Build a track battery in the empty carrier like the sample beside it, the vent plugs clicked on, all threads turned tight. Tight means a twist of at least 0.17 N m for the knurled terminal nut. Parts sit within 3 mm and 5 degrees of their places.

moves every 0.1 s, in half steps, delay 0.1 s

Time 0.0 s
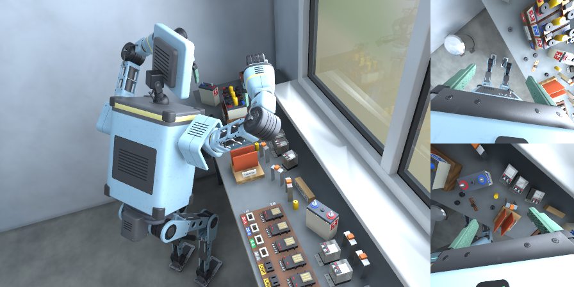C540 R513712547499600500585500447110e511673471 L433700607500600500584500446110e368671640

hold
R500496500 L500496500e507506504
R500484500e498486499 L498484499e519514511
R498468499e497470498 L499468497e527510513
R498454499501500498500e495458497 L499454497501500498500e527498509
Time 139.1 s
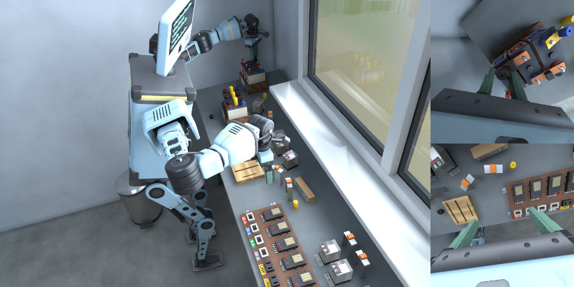C540 R508728468499600501522501403110e449668418 L523736713501600500449500414031e451689685

L500500500
hold
hold
hold
L500500500500546500500
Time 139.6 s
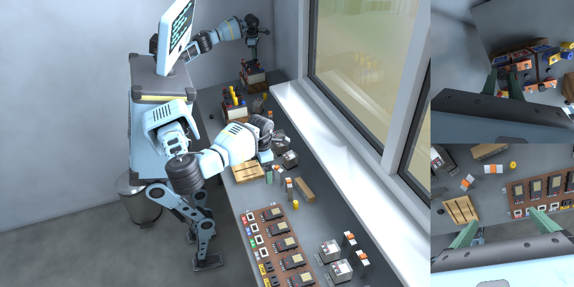C540 R509728468499600501522501403110e449668418 L523736713501600500470500405024e451689685

L500500500500594500500
L500500500500612500500
L500500500500612500500
L500500500500614500500
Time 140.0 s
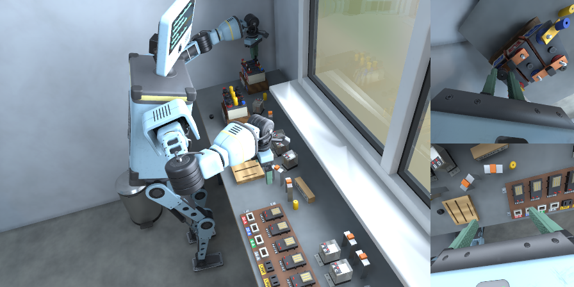C540 R508728468499600501522501403110e449668418 L523736713501600499418500442024e451689685

L500500500500614500500
L502500501500612500500
L502500501500612500500
L502500501500614500500
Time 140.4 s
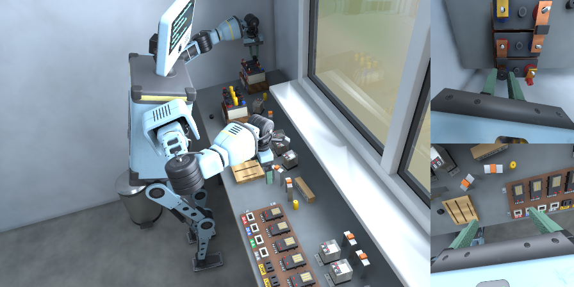C540 R508728468499600501522501403110e449668418 L523736713500600499401501513024e451689685

L502500501501614498500
L503500499501614498500
L503500499501614498500
L503500499500614500500
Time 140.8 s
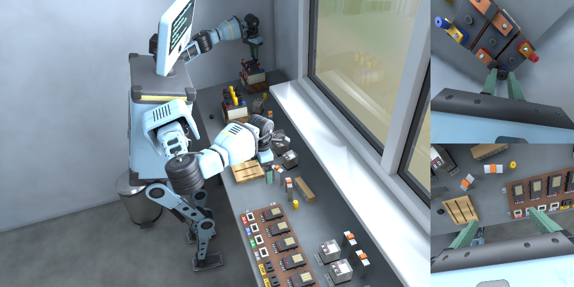C540 R508728468499600501522501403110e449668418 L522736713500600499453501588024e451688685

L503500499500614500500
L503500499500614500500
L503500499498614499500
L504500498498614499500
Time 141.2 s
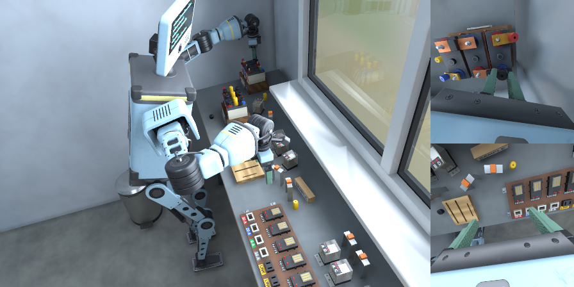C540 R508728468499600501522501403110e449668418 L522736713499600500524501597024e452688684

L504500498498614499500
L504500498498614499500
L504500498500614500500
L502500497500614500500
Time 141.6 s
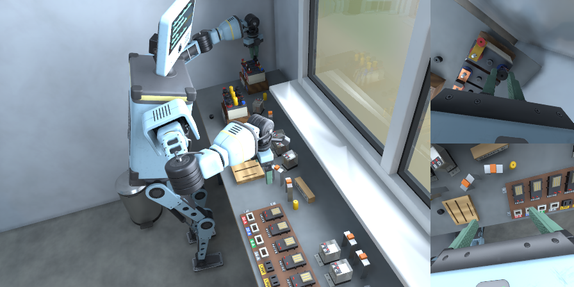C540 R508728468499600501522501403110e449668418 L522736713499600500593501536024e452688684

L502500497498612499500
L502500497498612499500
L502500497500614500500
L502500497500614500500
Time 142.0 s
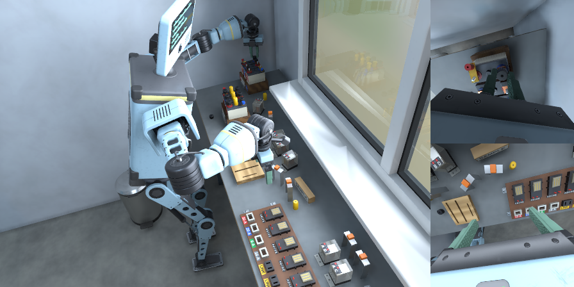C540 R508728468499600501522501403110e449668418 L523736713500600500589500455024e451688685

L501502498498606499510
L501502498498568499508
hold
L498500499500504500500
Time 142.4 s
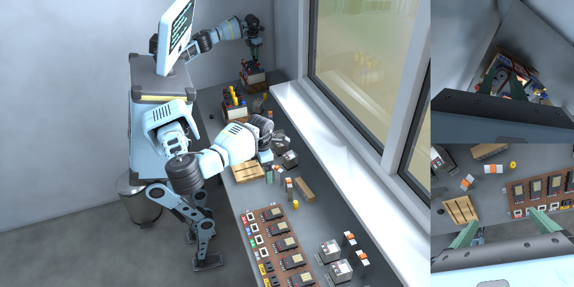C540 R508728468499600501522501403110e449668418 L523737713501600500547500412032e451688685

L497500501500492500500
L499500502500452500500
L500500500499410502500
L501500498499392502500
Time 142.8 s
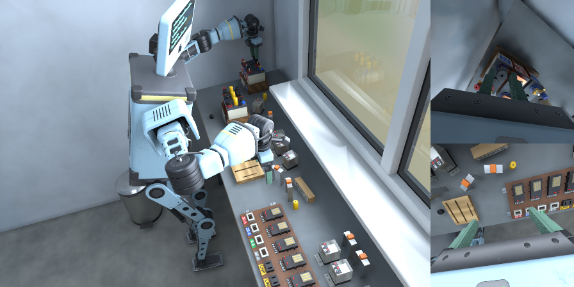C540 R508728468499600501522501403110e449668418 L523737713501600500566500425032e451688685

L500500500500388500500
L500500500500386500500
L500500500500386500500
L500500500500386500500
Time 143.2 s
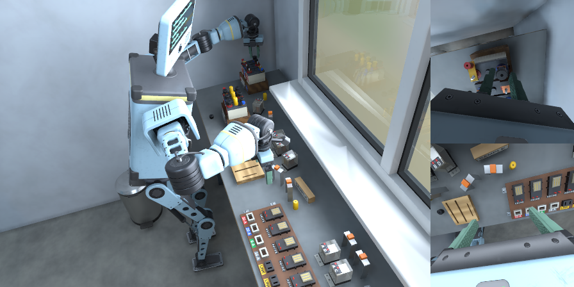C540 R508728468499600501522501403110e449668418 L523736713500600500600500499032e451688685

L501500498500388500500
L500500500500388500500
L500500500500386500500
L500500500500386500500
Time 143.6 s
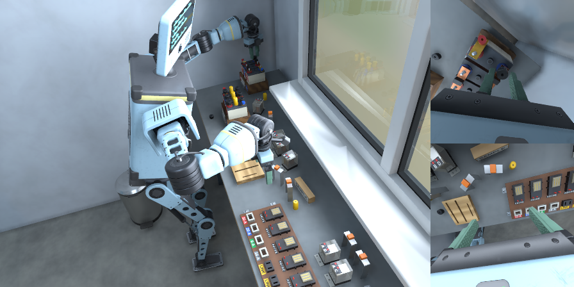C540 R508728468499600501522501403110e449668418 L523736713500600499567501574032e451689685

L500500500500386500500
L500500500500386500500e500494500
L500500500500388500500
L500498500500386500500
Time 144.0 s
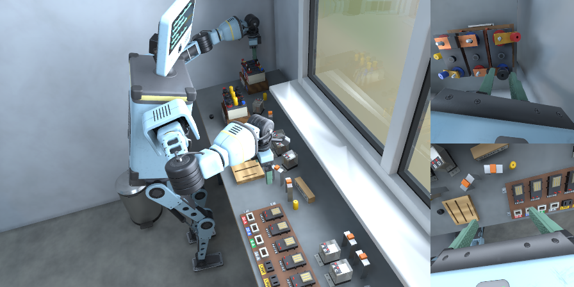C540 R509728468499600501522501403110e449668418 L523736713500600499489501599032e451688685

L500502500499386502500
L500500500500388500500
L501500498500388500500
L500500500500386500500
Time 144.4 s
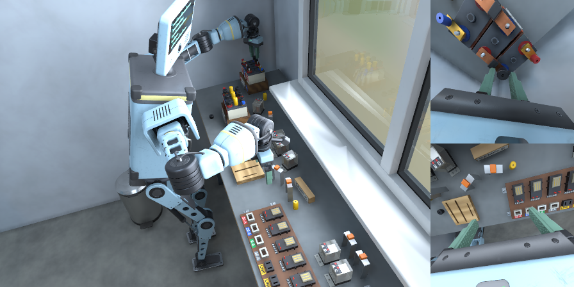C540 R509728468499600501522501403110e449668418 L523737713501600499418501558032e451689685

L500500500500386500500
L500500500500388500500
L500500500500386500500
L499500502499386502500
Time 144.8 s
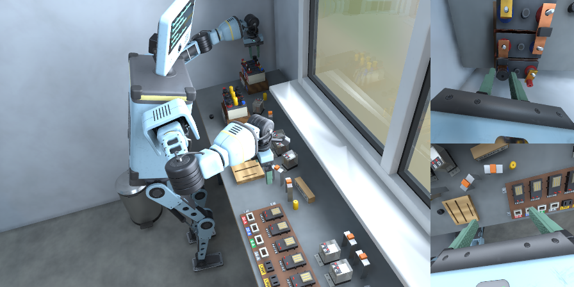C540 R508728468499600501522501403110e449668418 L523736713501600499403501477032e451689685

L499500502499386502500
L500500500500386500500
L501500498500394500469
L500500500500434500500
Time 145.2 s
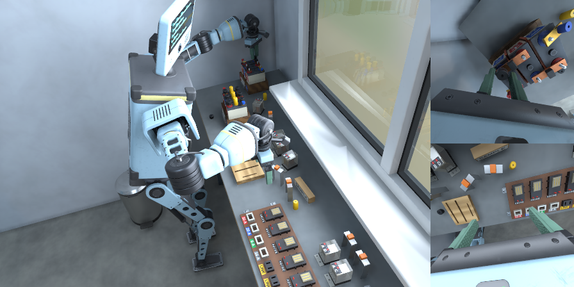C540 R509728468499600501522501403110e449668418 L523736713501600500452500412030e451689685

hold
hold
hold
hold
L500502500500546500500
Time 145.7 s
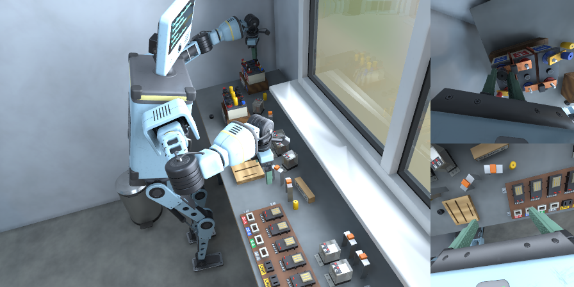C540 R509728468499600501522501403110e449668418 L523736713501600500470500405024e451689685

L500502500500594500500
L500502500500612500500
L500502500500612500500
L500502500500614500500
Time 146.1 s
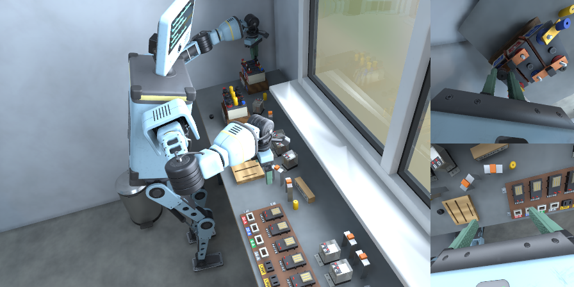C540 R508728468499600501522501403110e449668418 L523736713501600499419500442024e451689685

L500502500500614500500
L502502501500614500500
L502502501500614500500
L502502501500614500500
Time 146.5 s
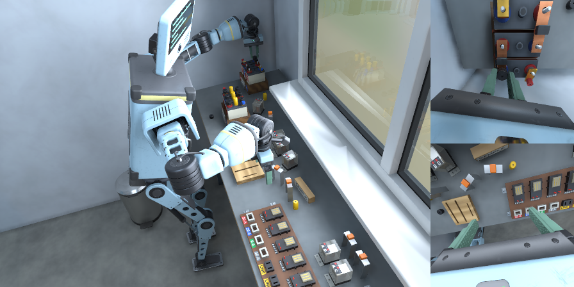C540 R508728468499600501522501403110e449668418 L523736713500600499403500523024e451689684

L502502501500614500500
L502502501500614500500
L503502499501612498500
L503502499501612498500
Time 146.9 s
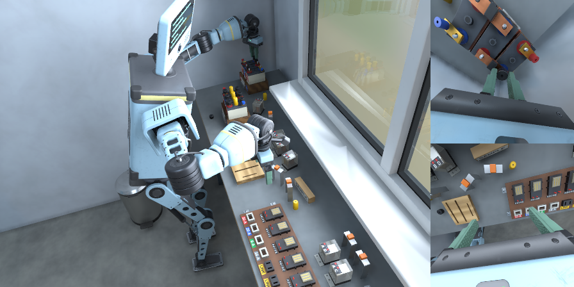C540 R508728468499600501522501403110e449668418 L522737713500600499452501588024e451689685

L503502499500614500500
L503502499500614500500
L503502499500614500500
L503502499498612499500
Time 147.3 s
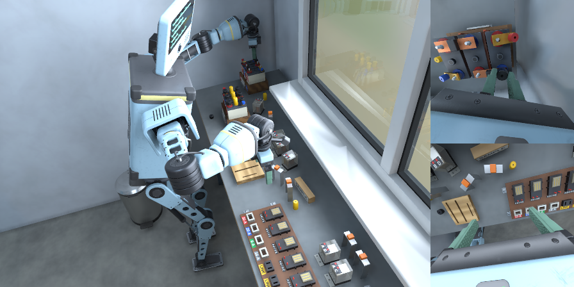C540 R508728468499600501522501403110e449668418 L522737713500600500534500594024e451688685

L504502498498614499500
L504502498500614500500
L504502498500614500500
L502502497500614500500
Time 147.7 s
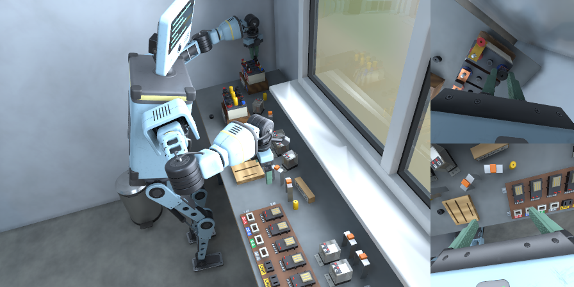C540 R508728468499600501522501403110e449668418 L522737713500600500588500547024e451688685

L502502497500614500500
L501502498499612502500
L501502498499614502500
L501502498500614500500
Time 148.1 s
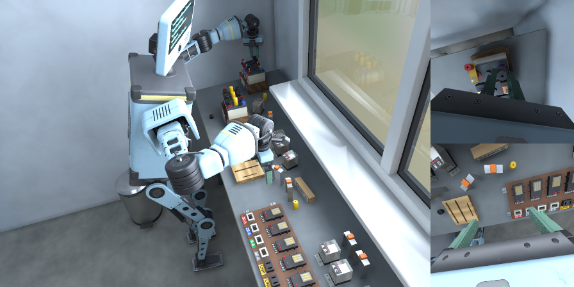C540 R508728468499600501522501403110e449668418 L523737713500600500590500455024e451688685

L501502498499606502510
L501502498499566502507
L501502498500524500500
hold
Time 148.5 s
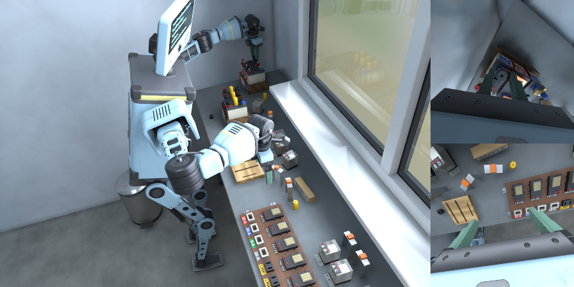C540 R509728468499600501522501403110e449668418 L523737713500600500547500412031e451688685

L497500501500492500500
L499500502500452500500
L500500500500408500500
L501500498500388500500
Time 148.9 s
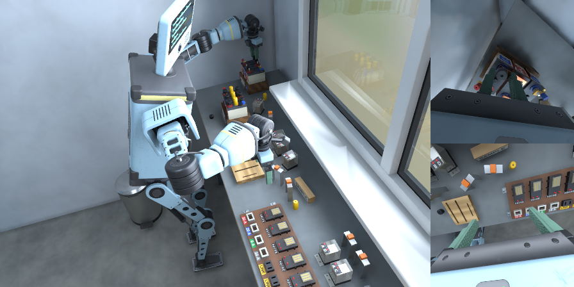C540 R508728468499600501522501403110e449668418 L523737713500600500567500425031e451688685

L500500500500386500500
L500500500500386500500
L500500500500384500500
L500500500500386500500
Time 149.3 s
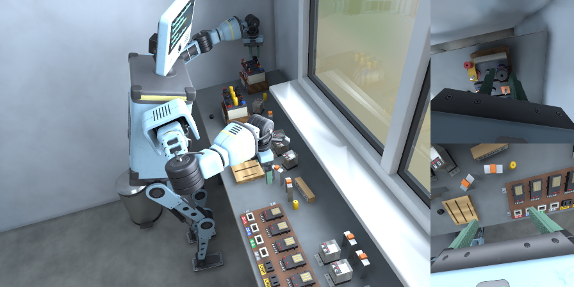C540 R508728468499600501522501403110e449668418 L523737713500600500600500491031e451688684

L500500500500386500500
L500500500500386500500
L500500500500384500500
L500500500500384500500
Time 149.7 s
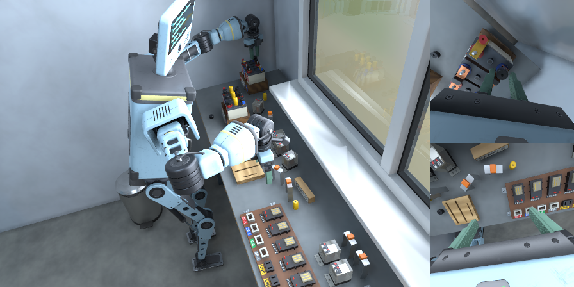C540 R508728468499600501522501403110e449668418 L523737713499600499565501576031e452689684

L500500500500384500500
L500500500500386500500e496494502
L500500500500386500500
L500500500500386500500
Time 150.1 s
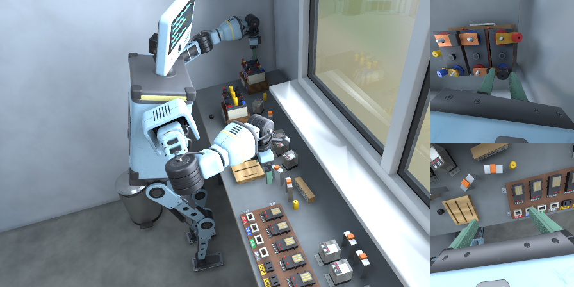C540 R509728468499600501522501403110e449668418 L523737713500600499484501599031e452688684

L500500500500386500500
L500500500502384501500
L500500500502384501500
L501500498500386500500
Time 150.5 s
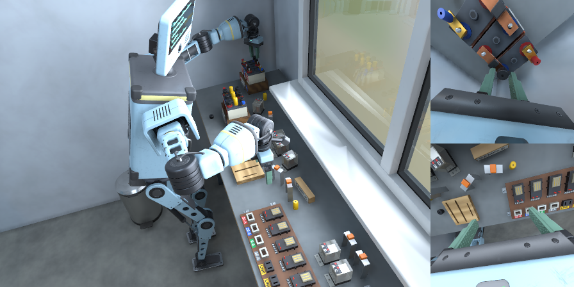C540 R508728468499600501522501403110e449668418 L523737713500600499415500553031e451688685

L500500500500386500500
L500500500500386500500
L500502500500392500469
L500500500500432500500
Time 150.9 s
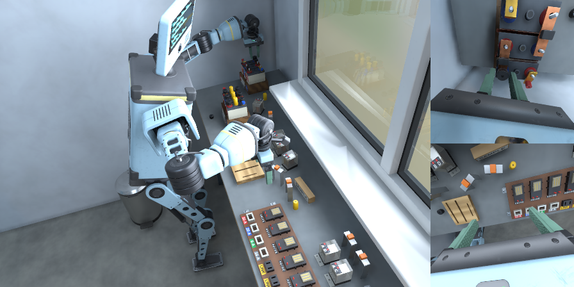C540 R508728468499600501522501403110e449668418 L523737713500600500402500481031e451689685

hold
hold
hold
hold
L502500501500544500500
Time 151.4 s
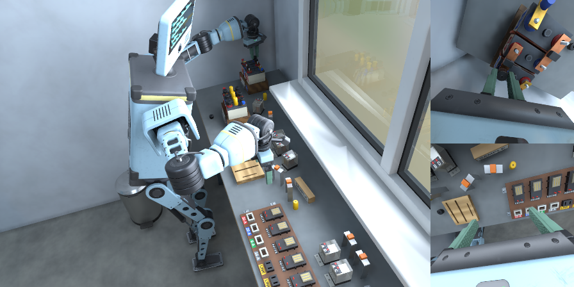C540 R508728468499600501522501403110e449668418 L523737713500600500412500453023e451689685

L502500501500588500500
L502500501500608500500
L502500501500610500500
L502500501500610500500
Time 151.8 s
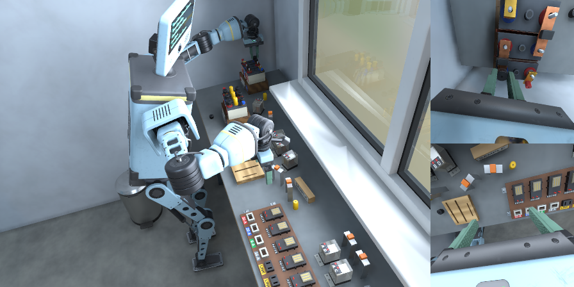C540 R508728468499600501522501403110e449668418 L523737713500600499401500512022e451689684

L502500501500610500500
L502500501498610499500
L503500499501610498500
L504500500501608498500
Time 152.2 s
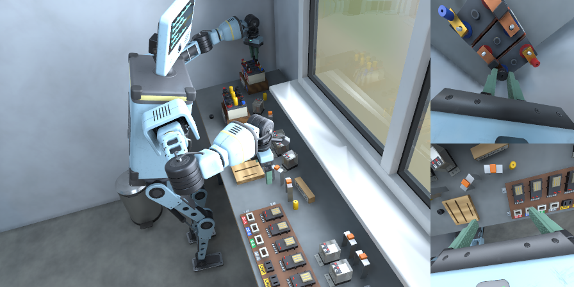C540 R508728468499600501522501403110e449668418 L522737713499600499432501574022e452689684

L504500500500610500500
L503500499500610500500
L503500499500610500500
L503500499500608500500
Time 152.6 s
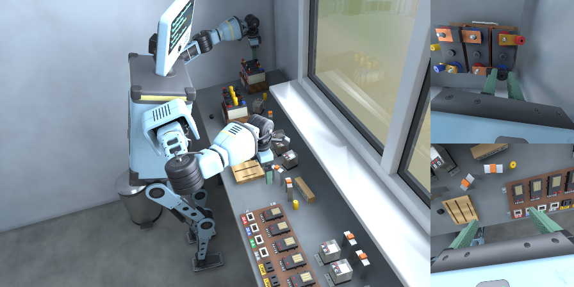C540 R508728468499600501522501403110e449668418 L522737713499600499515501599022e451688684

L504500498500610500500
L504500498498612499500
L504500498498610499500
L504500498500610500500
